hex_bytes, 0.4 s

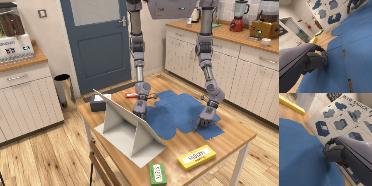R -16 801 986, -6 97 -24, -24 -24 -94, 0, tips 32 78 95, 26 110 121, 5 40 64, -11 37 59, -27 36 55. L 343 815 938, -12 98 -14, 63 19 75, 0, tips 32 -78 95, 27 -112 121, 5 -40 64, -11 -38 59, -27 -36 55. Base. Camera 810, -2 51 86, 100 4 0

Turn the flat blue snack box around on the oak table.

7E2815805800800800FFF8008008008008008008008008008008008008008008008008AF7E2800800800FFF800800800800800800800800800800800800800800800800800800
